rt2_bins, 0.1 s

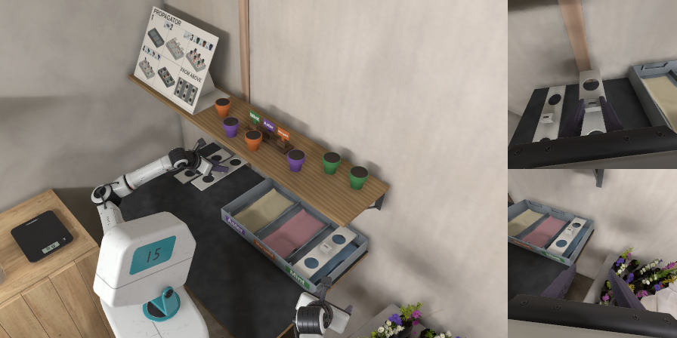R 483 -251 1059, 65 28 -71, 38 -92 0, 77. L 573 509 985, 75 12 -65, 16 -99 1, 36. Base. Camera -77 -660 2153, 43 61 -66, 82 -57 -1

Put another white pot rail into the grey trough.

0 128 128 128 128 128 128 102 130 115 128 128 128 128 255 128 128 128
